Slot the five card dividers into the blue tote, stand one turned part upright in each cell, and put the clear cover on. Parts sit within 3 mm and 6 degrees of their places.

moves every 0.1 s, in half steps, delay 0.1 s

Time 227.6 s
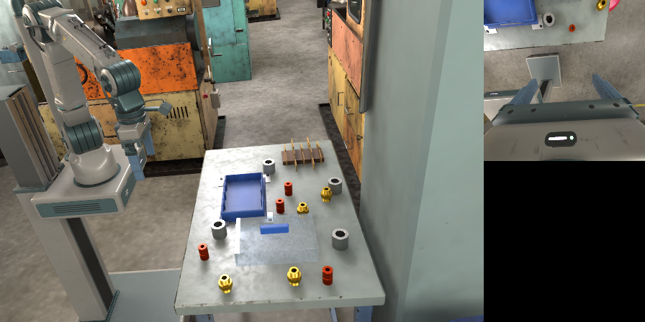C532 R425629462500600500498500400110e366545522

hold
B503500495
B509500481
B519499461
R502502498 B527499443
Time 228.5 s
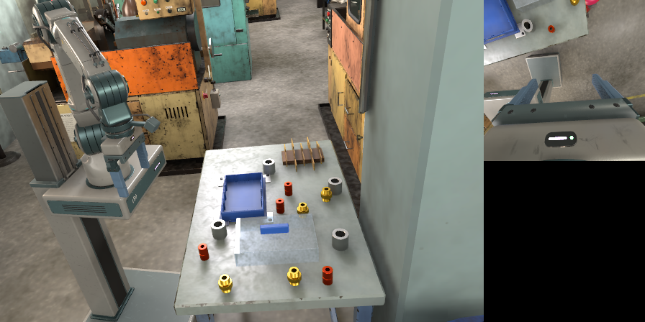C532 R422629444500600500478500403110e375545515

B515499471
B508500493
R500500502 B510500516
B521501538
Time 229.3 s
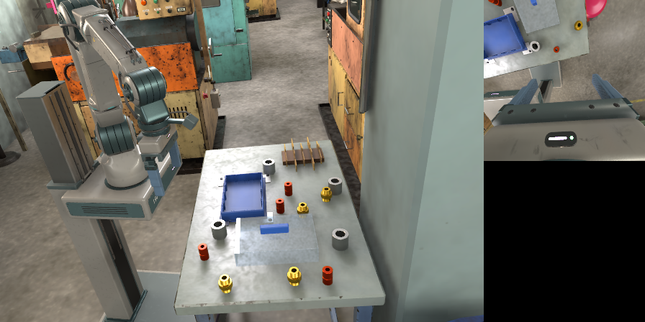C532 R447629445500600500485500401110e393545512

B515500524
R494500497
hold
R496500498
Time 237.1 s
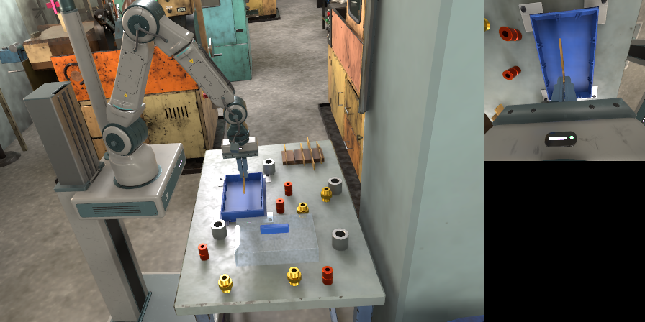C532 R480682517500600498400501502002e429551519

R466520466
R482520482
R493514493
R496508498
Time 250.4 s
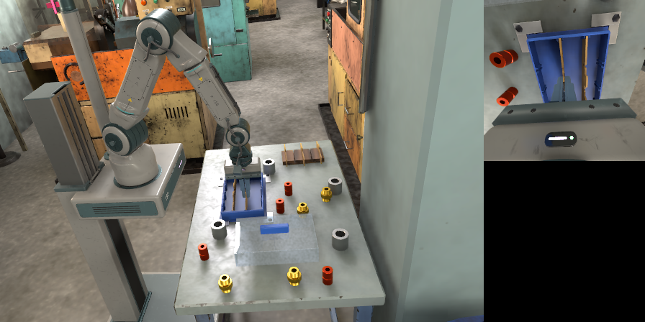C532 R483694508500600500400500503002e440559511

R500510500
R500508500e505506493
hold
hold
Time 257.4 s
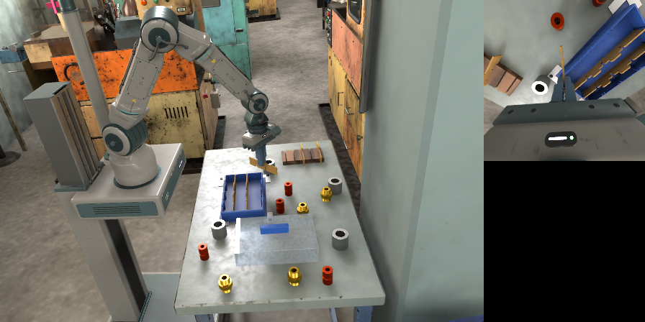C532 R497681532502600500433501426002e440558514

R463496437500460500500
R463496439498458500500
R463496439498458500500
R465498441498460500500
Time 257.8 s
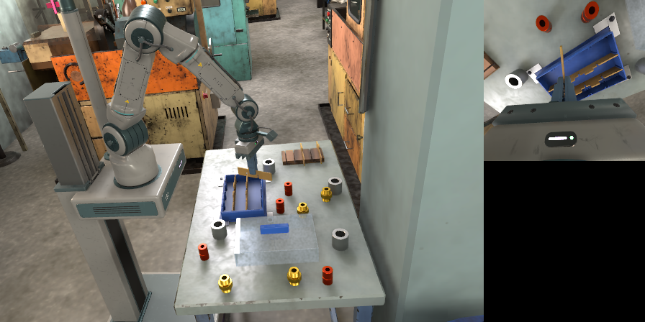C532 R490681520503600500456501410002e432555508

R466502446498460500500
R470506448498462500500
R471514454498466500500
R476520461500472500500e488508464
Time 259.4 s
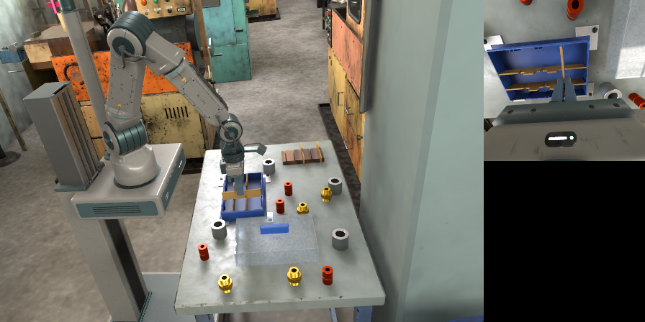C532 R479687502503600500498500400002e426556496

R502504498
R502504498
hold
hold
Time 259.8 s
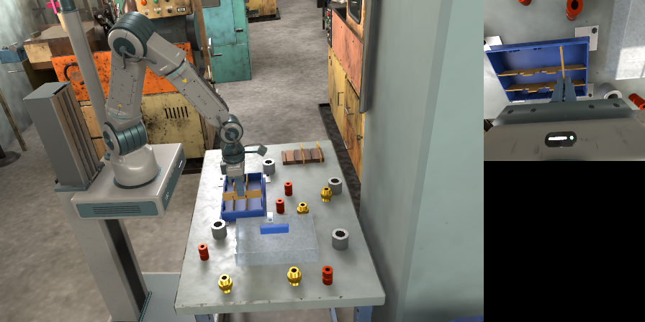C532 R479687502503600500498500400002e427557496

hold
R500502500
R500504500
R500506500
R500508500
R496510500
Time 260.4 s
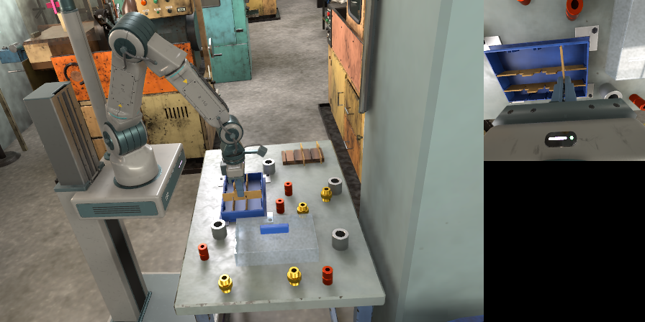C532 R479688502503600500498500400002e427557496

R494510499
R496510500
R500510500500500502500
R502512500500500504500
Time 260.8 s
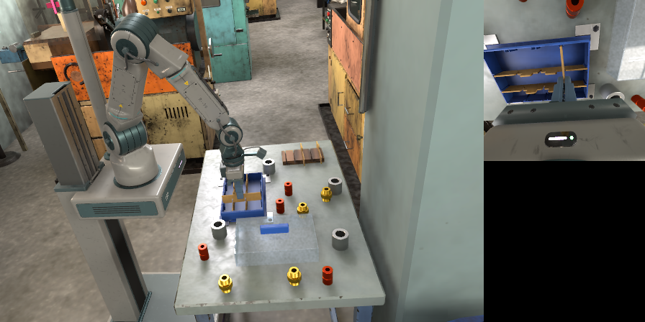C532 R479690502503600500497500400002e429558496

R502512500501500506500
R502512500
R502512500
R500514500
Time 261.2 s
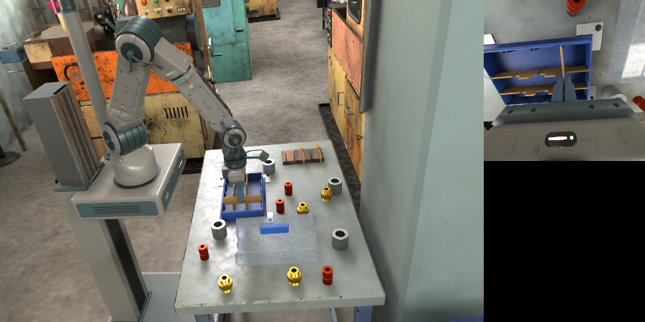C532 R479692502500600500498500400002e432560494

R500514500
R500514500
R500514500
R500512500
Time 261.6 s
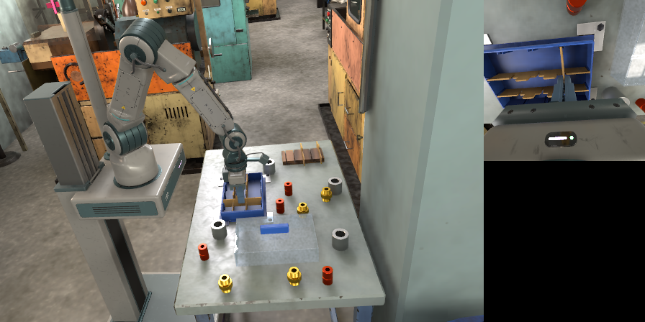C532 R479695502500600500498500400002e433561494

R500510500
hold
hold
R500500500
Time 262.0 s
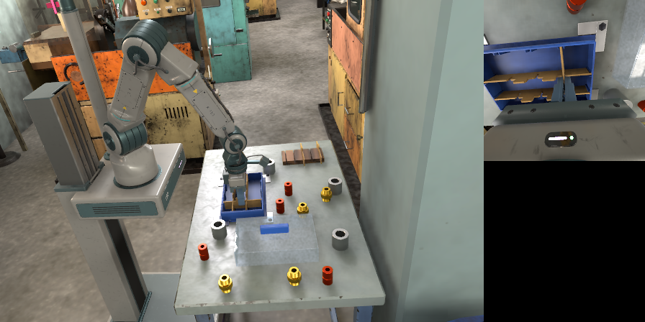C532 R479696502500600500497500400002e435562494

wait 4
R500500500500500500514
hold
hold
hold
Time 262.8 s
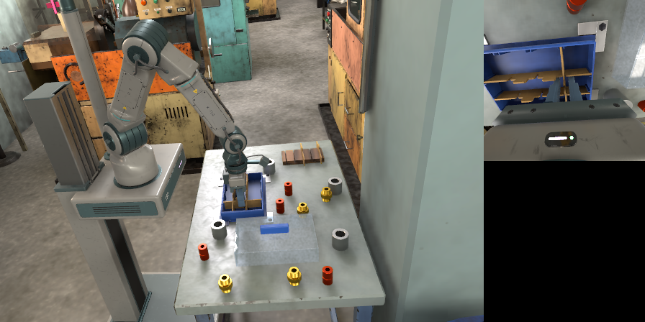C532 R479696502500600500497500400016e435562494

R500490500
R500472500
R502448502
R505428507500502500500
R516428518500510500500
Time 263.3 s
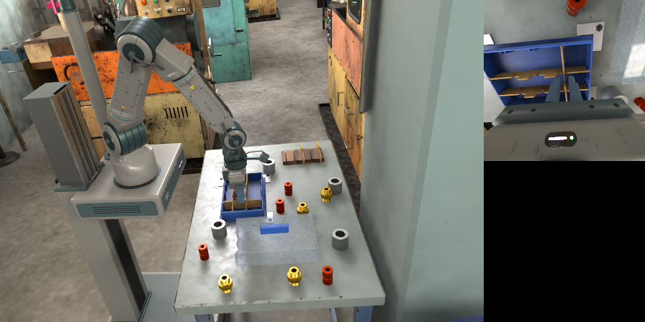C532 R479691502500600500497500400016e431559495

R532448536500522500500
R544474551500532502500
R552490558500538502500
R551498560500542500500
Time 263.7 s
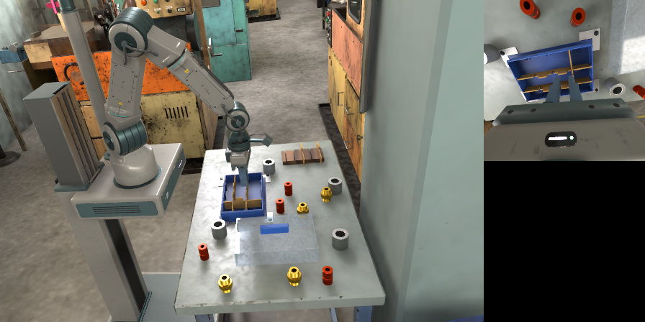C532 R486680510500600500481500402016e429555503

R551500560500542498500
R553502563500542500500
R555502563500542500500e545518525
R555502563500542500500
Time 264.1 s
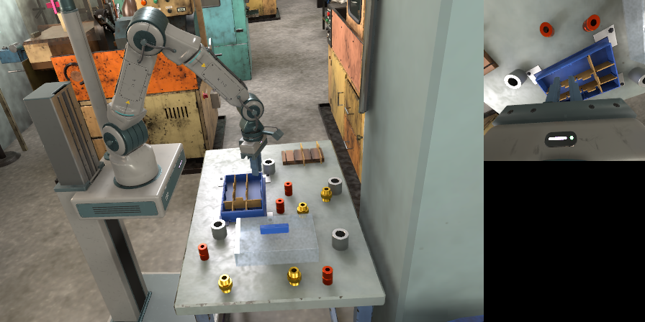C532 R496680522500600500453500412016e438558509

R555500563500542498500
R555500565500542498500
R555500565500542500500
R555500565500540500500
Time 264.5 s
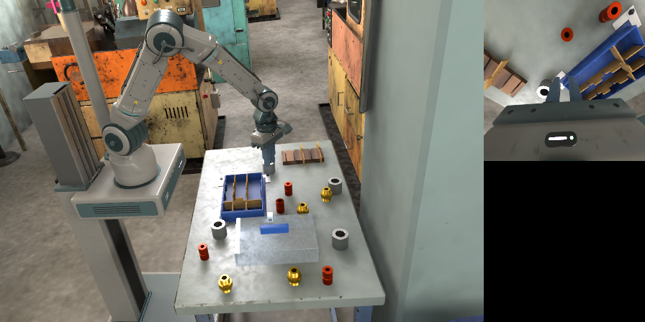C532 R506680534500600500432500426016e445561514

R555500563500540500500
R553500563500542498500
R553502561500542498500
R551502560500542500500
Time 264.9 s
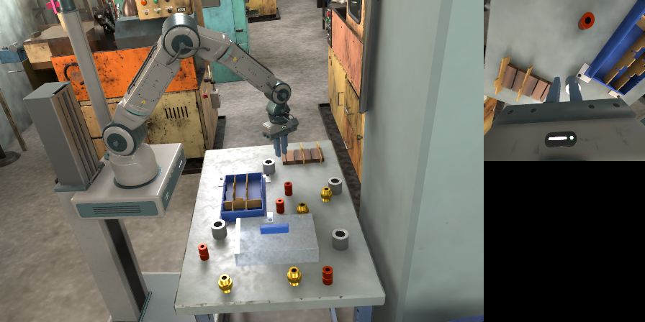C532 R518680548500600500412500452016e455567525

R552500558500542500500
R548500558500542498500e532530536
R546500556500540498500e530530536
R542504551500538500500
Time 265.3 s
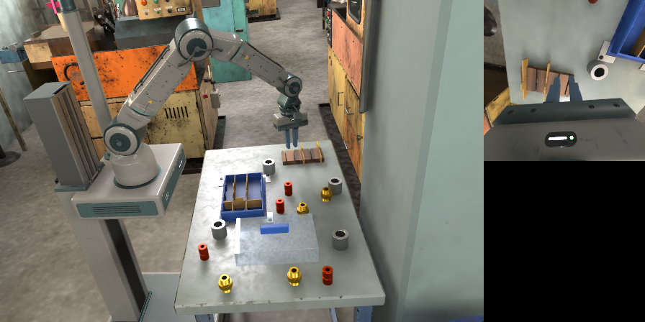C532 R527680559500600500403500476016e460572531

R541508545500534500500
R532514538500526500500
R523520527500516498500
R512520516
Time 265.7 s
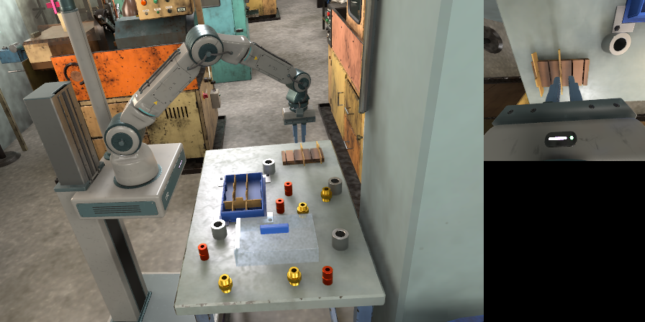C532 R535682568499600500400499500016e465578539

R507514507
R502506500
hold
hold
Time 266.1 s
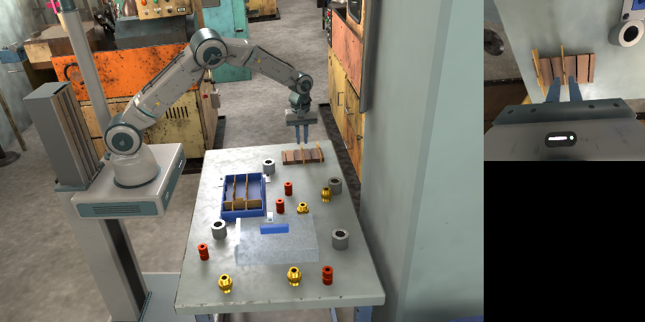C532 R537685571500600500400500502016e467581541

R500500500
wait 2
R500508500
R500518500
R500532500
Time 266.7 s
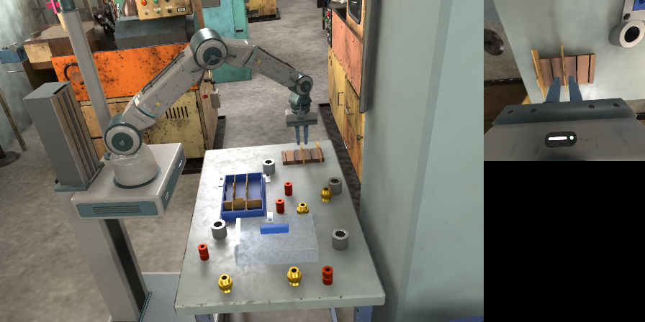C532 R536686570500600500400500502016e467581541

R500540500
R500540500
R500536500
R500524500
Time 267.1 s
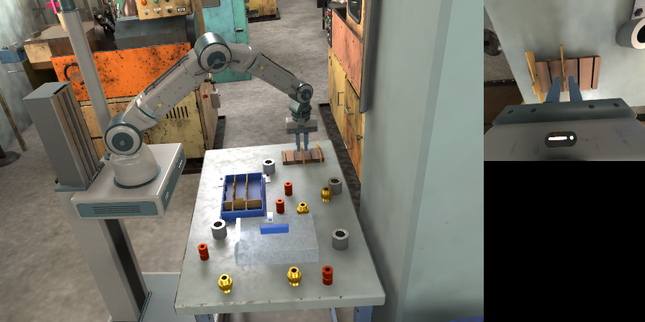C532 R537694571500600500400500502016e470585542

R498512500
R500504500
hold
R500500498500502500484
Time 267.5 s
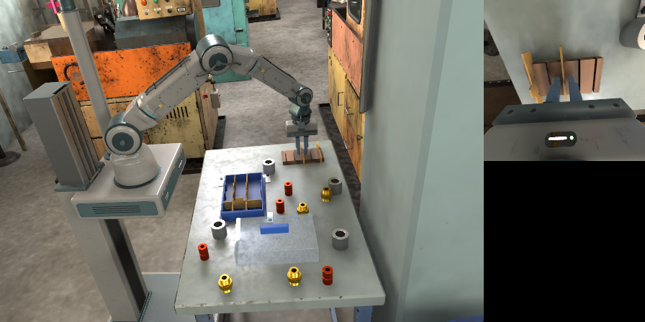C532 R537696571500600500400500502016e471586542

hold
R500498500500500500500
hold
R500496500
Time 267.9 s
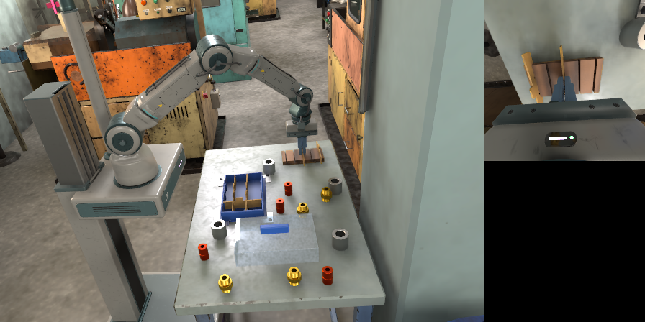C532 R537696570500600500400500503002e471586542

R500480500
R496460498
R485448486500494500500
R473448473500486500500
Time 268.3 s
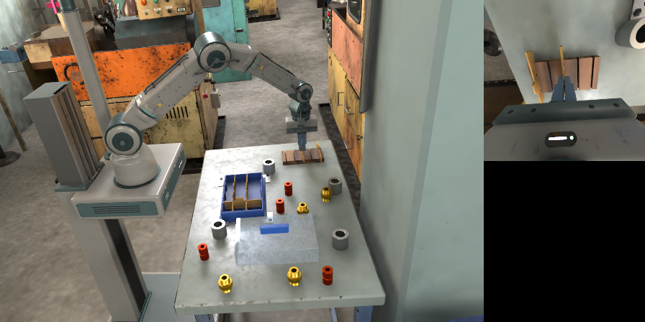C532 R536691570500600500400500502002e469584542

R462462461500476500500e468456460
R456476459500466500500
R453488454500460500500
R451490454500460500500
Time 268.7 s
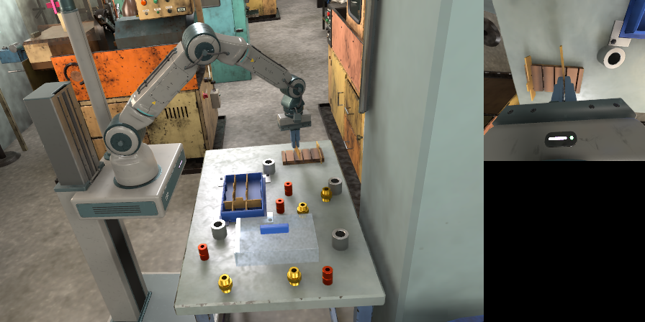C532 R529684563501600500401501484002e463575535

R449492454500460500500
R449494452500460500500
R447496450500460500500
R447496450498460500500
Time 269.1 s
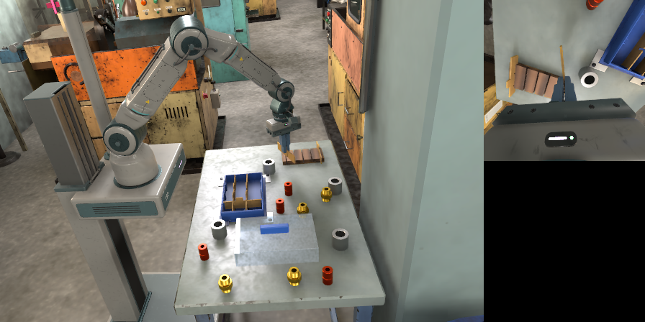C532 R519683553501600500410501457002e456568527

R447496450498460500500
R447496450500460500500
R446496449500460500500
R446494449500460500500
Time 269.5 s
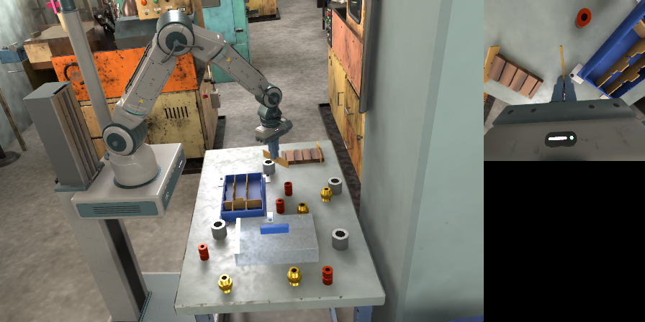C532 R508682543502600500425502433002e449563520

R447494452498460500500
R449494452498460500500e460482465
R449496450498460500500
R449496450500460500500
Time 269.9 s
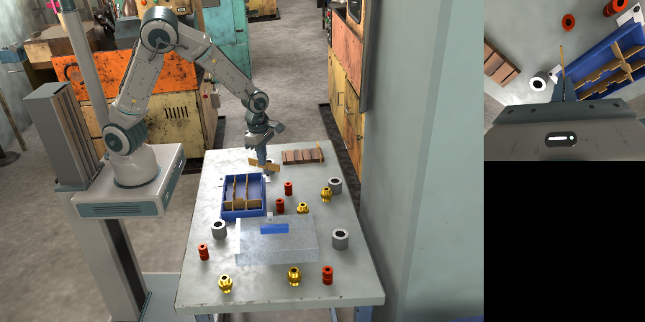C532 R498681533503600500447501415002e440558514

R451498454500460500500
R453500456498460500500
R455502456498460500500
R456506459498460500500
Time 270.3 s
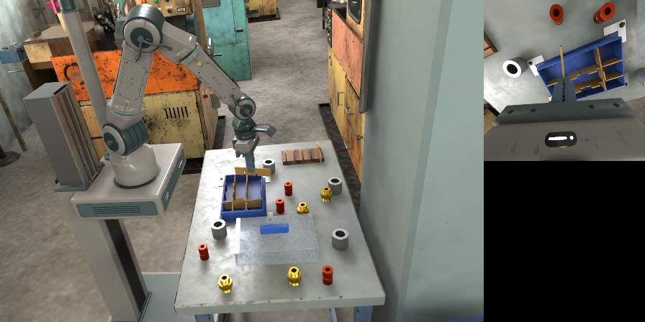C532 R487681522503600500476501403002e430554507

R462512463498466500500
R467518468498472500500
R478524479500482500500
R485524486
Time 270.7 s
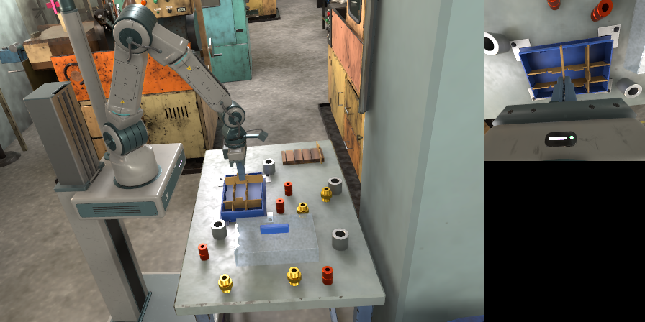C532 R480684516504600500496500400002e428554504

R495518495500498500500
R498510498
hold
hold
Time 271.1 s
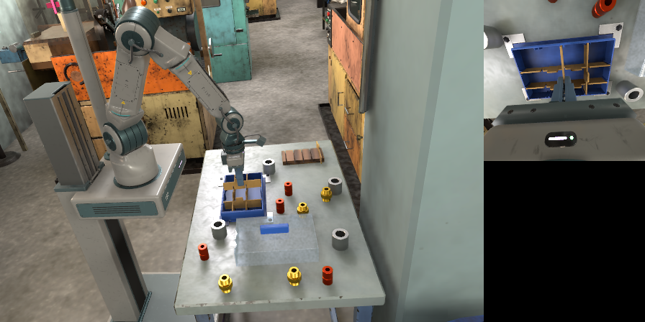C532 R479687515504600500497500400002e429555503

hold
R500502500
R500506500
hold
hold
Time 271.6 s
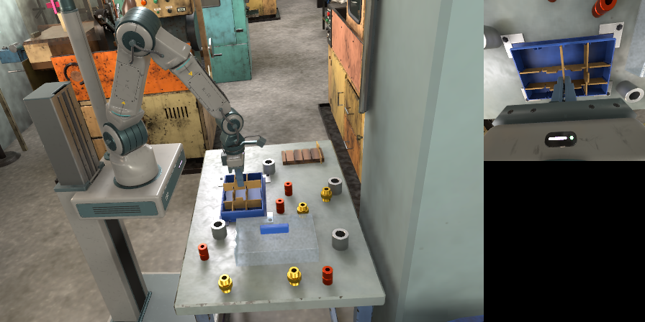C532 R479687515504600500497500400002e430555503

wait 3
R500502500
R500506500
R498510500
R498510500
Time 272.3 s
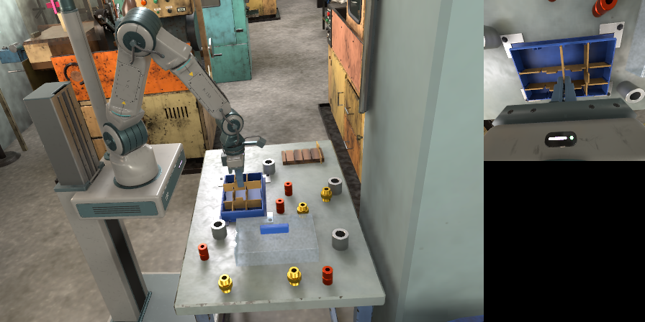C532 R479688515504600500497500400002e430556503

R496510502
R496510502500500502500
R498512500
R500512500502500504500
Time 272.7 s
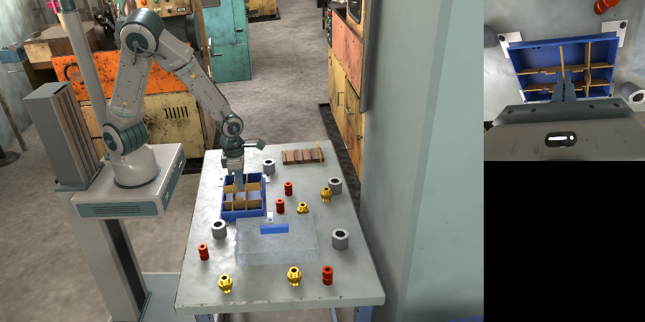C532 R479690515504600500497500400002e432556503

R502512500501500506500
R502512500
R502512500500500502500
R500512500
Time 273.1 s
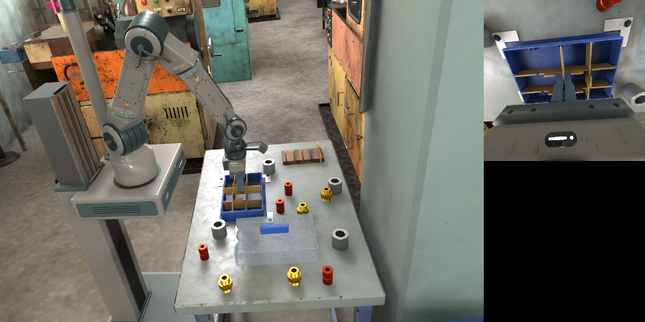C532 R479693515500600500497500400002e436559501

R500512500
R500514500
R500514500
R500512500
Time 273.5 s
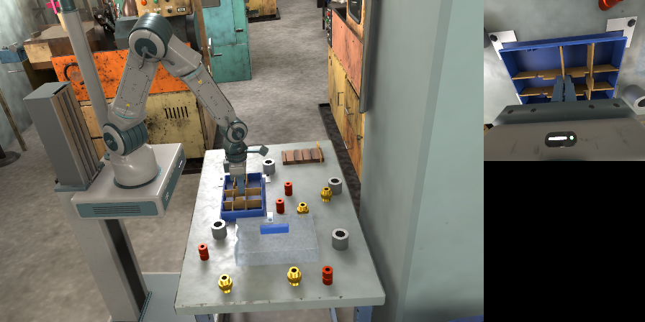C532 R479695515500600500497500400002e438560501

R500508500
hold
R500502500
hold
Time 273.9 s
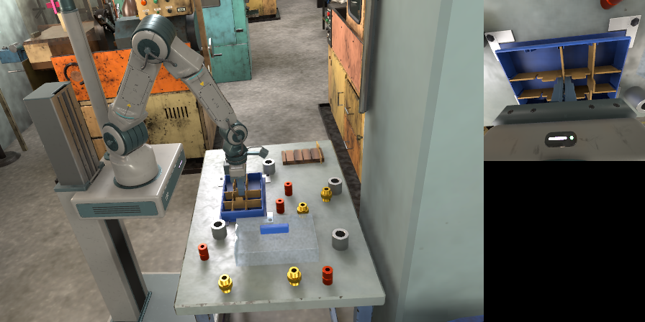C532 R479696515500600500497500400002e438561502

hold
R500502500500500500514
hold
hold
hold
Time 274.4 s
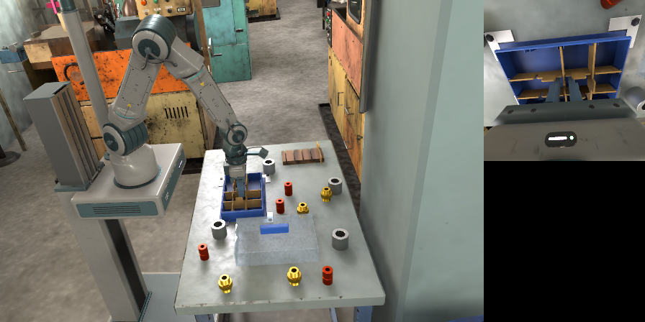C532 R479697515501600500497500400016e439561502

R500494500
R500478500
R502458500
R504436502e448472500
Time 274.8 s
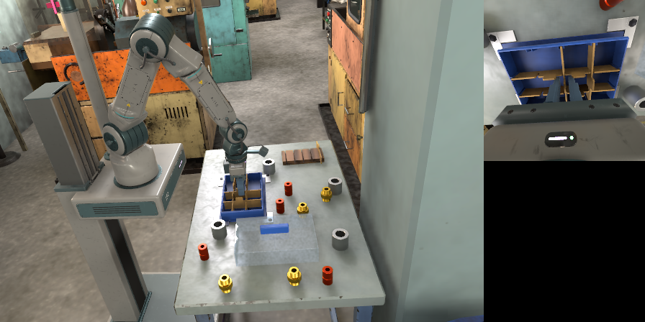C532 R479694515500600500497500400016e437560502

R511428507500504500500
R528440519500514502500
R544460535500524502500
R557482543500532500500
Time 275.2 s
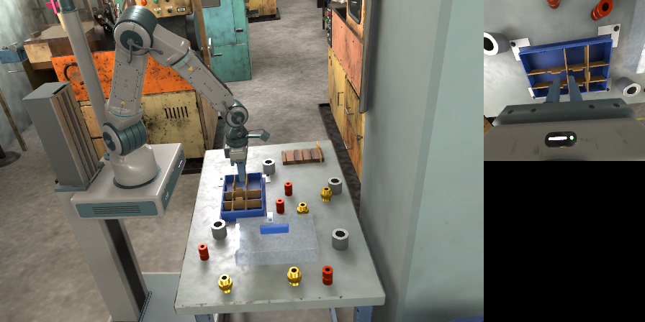C532 R483681518500600500491500400016e429555503

R559494545500538500500
R559500545500540500500
R563502548500540500500
R563502548500538500500
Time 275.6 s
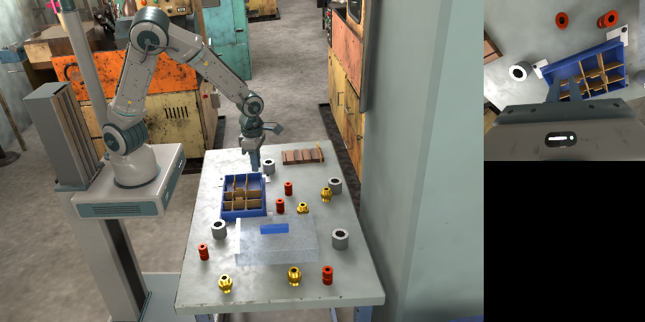C532 R495680527500600500466500406016e436557508

R565500548500538498500
R565500548500540498500
R565500550500540498500
R565500550500538500500e545530525
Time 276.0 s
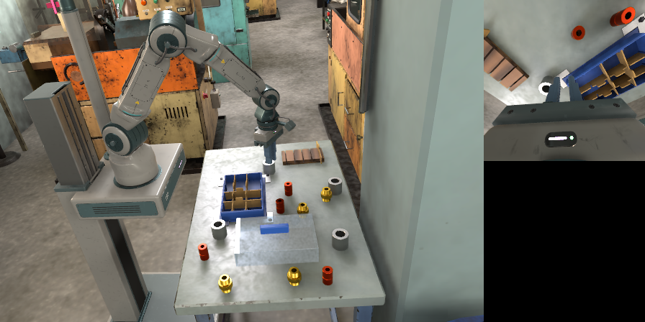C532 R507680537500600500441500419016e445561514

R565500550500538500500
R565502550500538500500
R565502550500540498500
R565500550500540498500
